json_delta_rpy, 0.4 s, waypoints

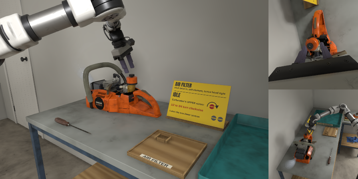R 799 204 238, 36 3 -93, -82 -46 -34, 45. Base. Camera 356 -638 364, 47 85 -24, 87 -49 -4

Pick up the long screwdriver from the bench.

{"arm": {"position": {"x": -30.1, "y": -16.8, "z": 8.1}, "rotation": {"roll": -10.7, "pitch": -19.4, "yaw": 37.4}}, "base": {"forward": -0.2, "left": 0.0, "turn_left": 0.0}}
